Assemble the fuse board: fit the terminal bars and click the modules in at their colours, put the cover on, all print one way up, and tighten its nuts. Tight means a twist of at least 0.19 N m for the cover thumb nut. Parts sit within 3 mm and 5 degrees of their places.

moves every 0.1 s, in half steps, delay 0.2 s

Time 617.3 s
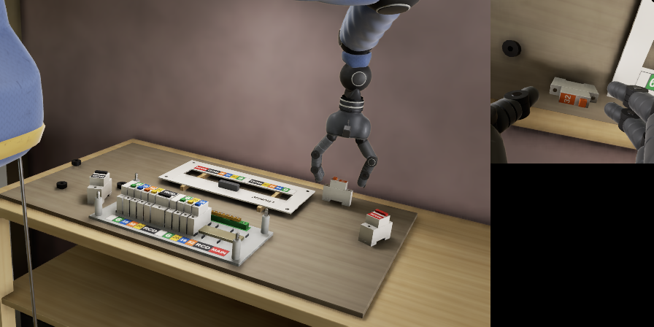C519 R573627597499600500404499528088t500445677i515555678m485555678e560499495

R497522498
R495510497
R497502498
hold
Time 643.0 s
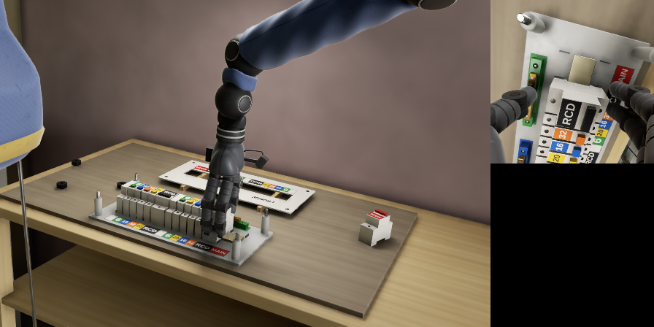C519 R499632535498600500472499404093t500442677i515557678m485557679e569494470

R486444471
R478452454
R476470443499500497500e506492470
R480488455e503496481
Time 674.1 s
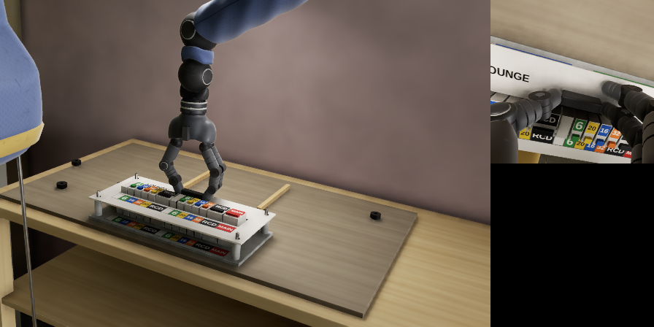C519 R478626558500599490597498476050t500475676i515547678m485548680e552485511

Rt500496501i500505500m500504500
Rt500484501i500505500m500504499
Rt500480501i500503500m500502499
Rt500481500m500501498
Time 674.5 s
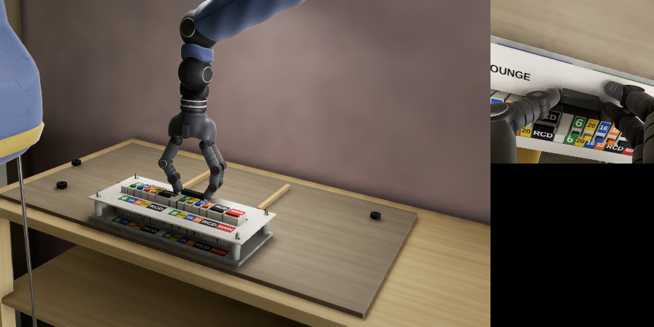C519 R478625558500599490597498476057t500472677i515551678m485552680e552484511

R497492501t500498490i500491496m500494498
R497482501t500509485i500488492m500489493
R489474505503510499500t500512483i500487489m500488490
R473470516503526499500t500510489i500487486m500487483e497488505
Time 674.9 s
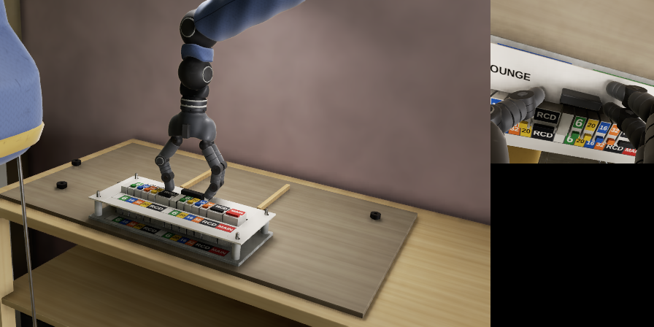C519 R478625558500599490597498476076t500453675i515551677m485552678e552484511

R454476532503544499500i500488490m500488488e482496527
R437488547503564499500i500490494m500489493e476512539
R429496556503574499500t500501500i500491498m500490498
R426500557504578498500t500501500i500494499m500494499
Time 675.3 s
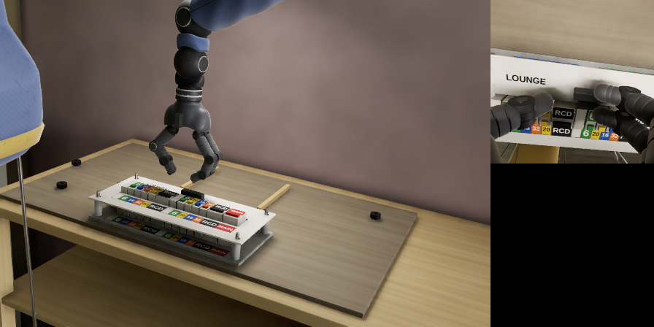C519 R473619562498600492591498458044t500467659i515533662m485534662e550482514

R423500557504580498500t500503501m500496500
R422498556504580498500t500506501i500499500m500498500e456528555
R423502557505580496500t500501499i500497499m500496499
R425512555503580495500t500502500i500499500m500499500
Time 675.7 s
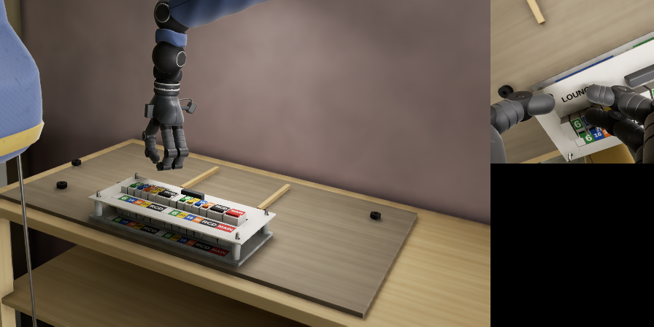C519 R457619575496600495551498414033t500469658i515525660m485526660e542487526

R426526557503578495500t500503499i500498500m500497499e436542563
R426544554502576497500t500508497i500495498m500495498e433552561
R440556544502562497500t500501500i500501500m500501500e442558548
R461562527501540498500t500499501i500502501e458558530
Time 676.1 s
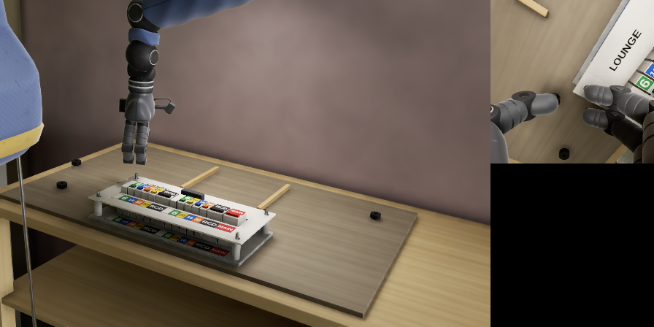C519 R443622586498600499500499400028t500472658i515523659m485523660e528494540

R481548514501522498500
R493536503
R497520498
R498506499
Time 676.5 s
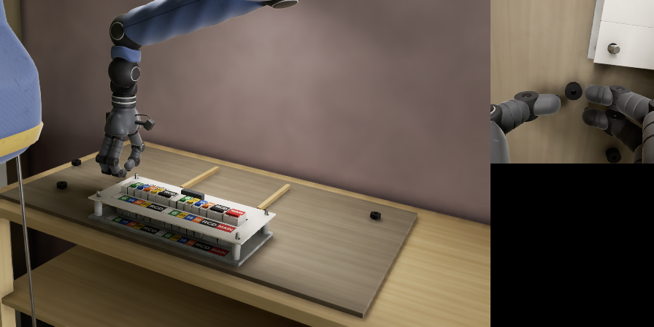C519 R432635595500600499460499409026t500475658i515523660m485523660e518505549

hold
hold
hold
R498506499
R498514499
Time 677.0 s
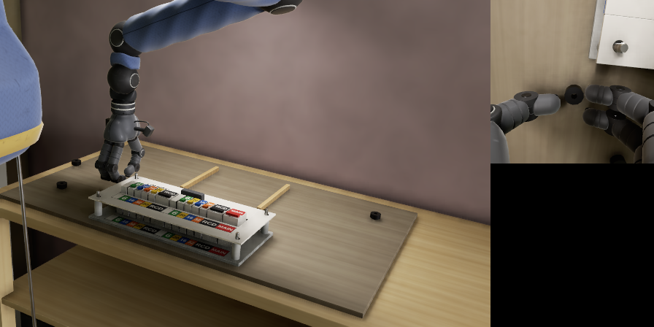C519 R431638595500600499459499409026t500475658i515523660m485524660e517507549

R497518498
R496518499
R497516501
R498514499
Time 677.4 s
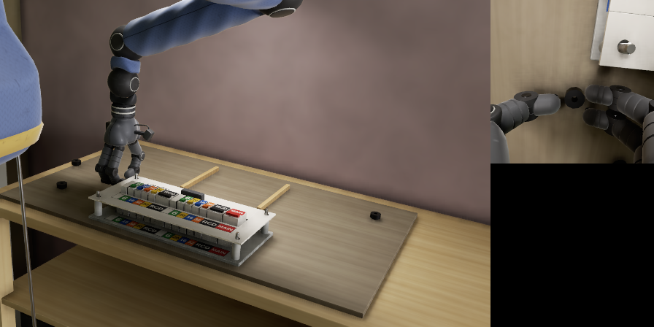C519 R431641595500600499459499409026t500475658i515523660m485524660e517509549

hold
hold
R498498499
hold
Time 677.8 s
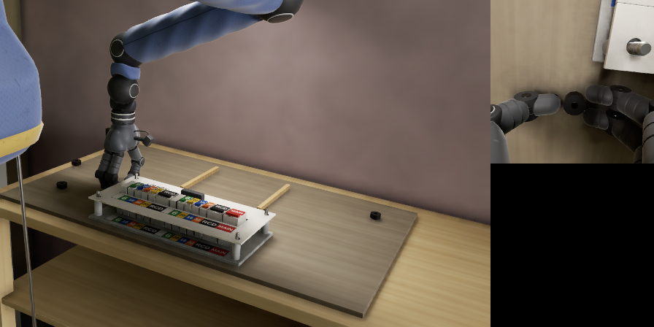C519 R431645595500600499460499409026t500475658i515523660m485524660e516512549

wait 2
Rt500506500i500495500m500495500
hold
Ri500495500
Rt500498500i500495500m500495500
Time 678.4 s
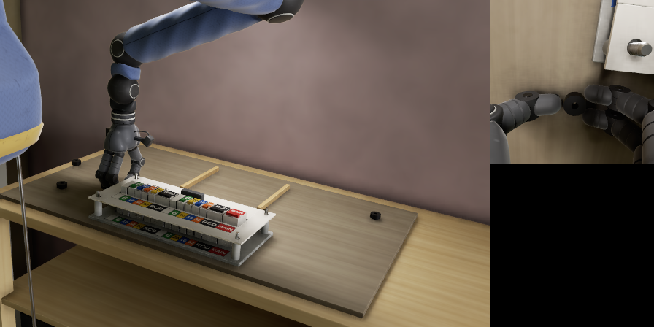C519 R432645595500600500459499409024t500476658i515523660m485523660e517512549

Rt500500499i500498499m500499499
Rt500505497i500496498m500496498
Rt500511494i500494496m500494496
Rt500511494i500493496m500492496
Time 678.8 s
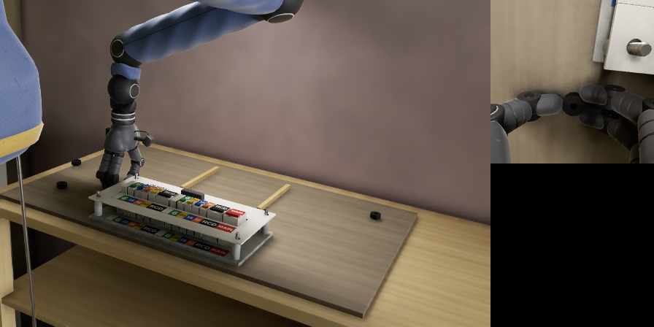C519 R432645595500600500459500409017t500478658i515518660m485519660e517512549

Rt500510495i500492496m500491496
Rt500509497i500492497m500490496
hold
hold
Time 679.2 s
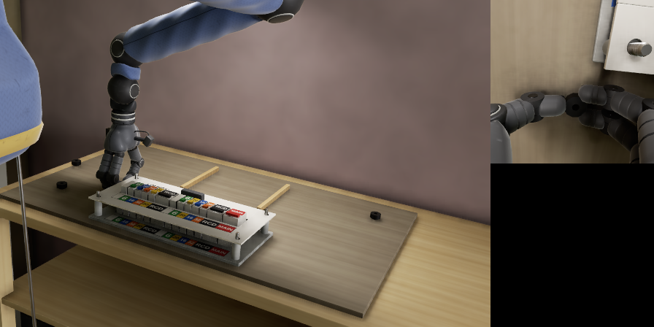C519 R432645595500600500459499409012t500482656i515516659m485518659e517512549

Ri500493497
R497496498
R496492499
R497488501
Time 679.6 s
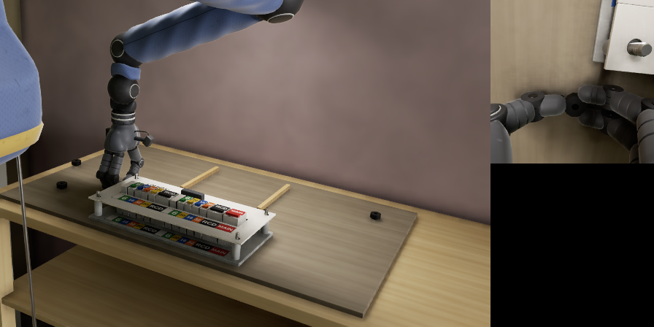C519 R432645595500600500459499409012t500482657i515516659m485518659e517512549

R498480499
R501466496500502500500
R502446494500506500500
R511432483500514500500e523458487
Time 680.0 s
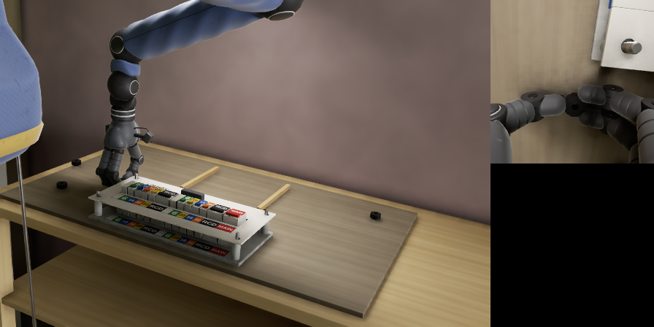C519 R431641595500600500459500409012t500482657i515516659m485518659e517510549

R524424468500528500500
R533436455500538500500
R536464450500542500500
R528490461498534499500
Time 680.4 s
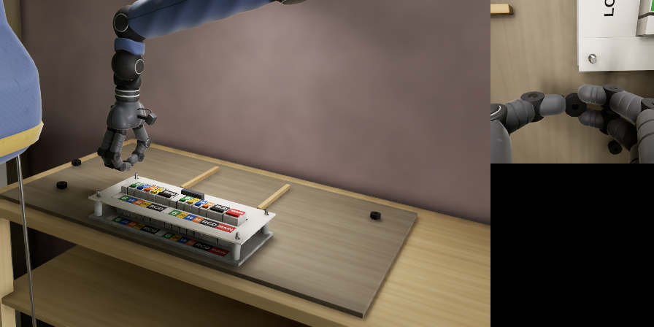C519 R436627590499600501445500416012t500482657i515516659m485518659e523502545

R513508480498518499500
R502512494498508499500
hold
hold
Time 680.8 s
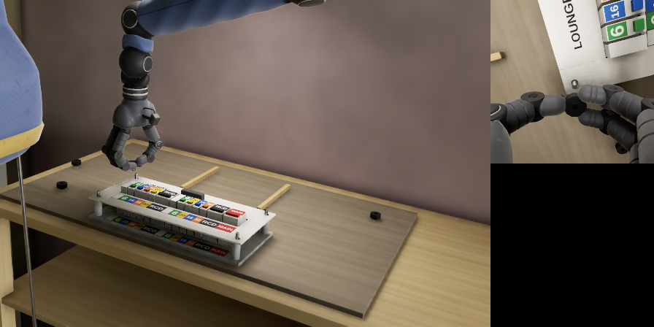C519 R441626583500600500429500429012t500482657i515516659m485518659e531502538

hold
hold
R498498499
R502498497
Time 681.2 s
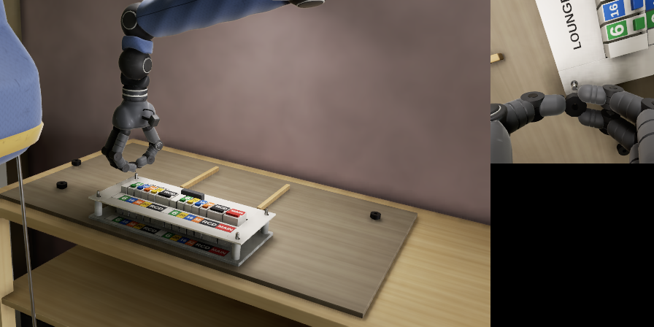C519 R441626583500600500429500430012t500482657i515516659m485518659e530502538

R508498491
R511500488
R508502488
R503504492
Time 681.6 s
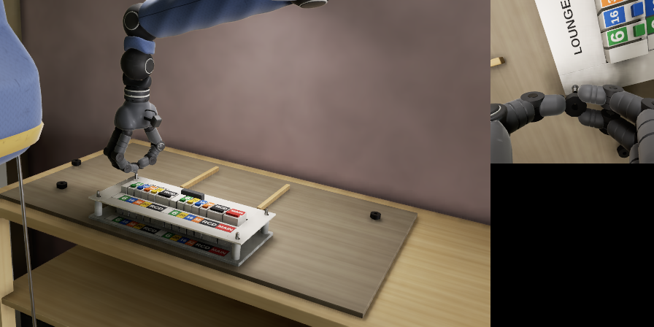C519 R443626582500600500429500430012t500482657i515516659m485518659e532502537

R499504497
R498506499
R497508498
R497506498
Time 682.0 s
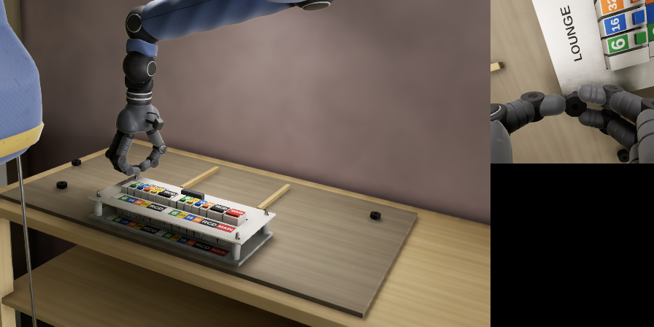C519 R444628581500600500429500430012t500482657i515515659m485518659e533503536

R498502499
hold
hold
hold
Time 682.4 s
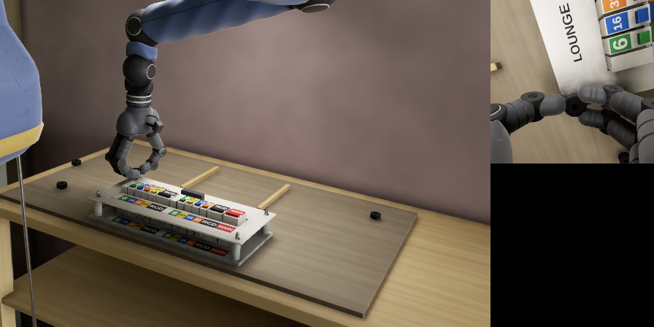C519 R444629581500600500429500430013t500482657i515516659m485518659e533504536

R498504499
R498510499500506500500
R498506499500538500500e503512495
R499500497500574500500
R498500496500590500500e507520490
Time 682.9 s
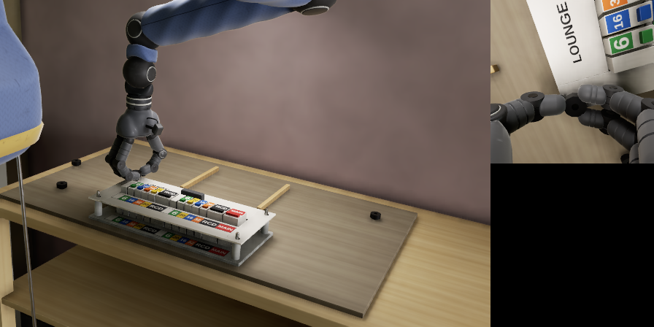C519 R444631581500600500425500434012t500482657i515516659m485518659e533505535

R498500496501594498500
R497500498501570498500
R498498499500530500500i500494498m500490495
R498500499500508500500
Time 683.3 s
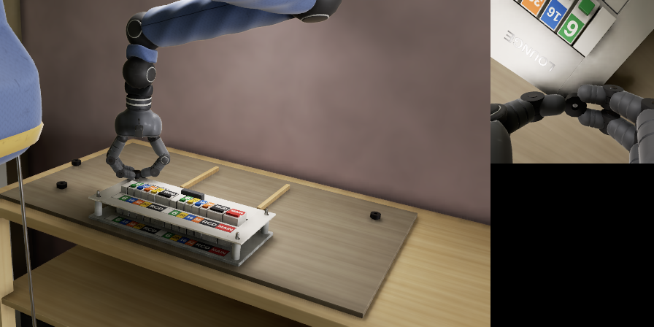C519 R444631580500600500400500493012t500482657i515515659m485518659e533509534

hold
hold
R496498499t500504498i500497499m500495498e499496502
R494498501t500499500i500499500m500499500e494484508
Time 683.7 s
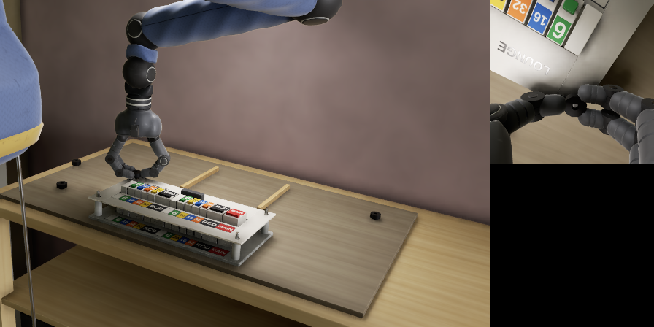C519 R444631580500600500400500500012t500482657i515516659m485518659e534510534

R492496502t500499500i500502500m500502500e494484508
Rt500498500i500503500m500503500e499496502
Rt500497499i500505500m500504500
Rt500496500i500507500m500505500
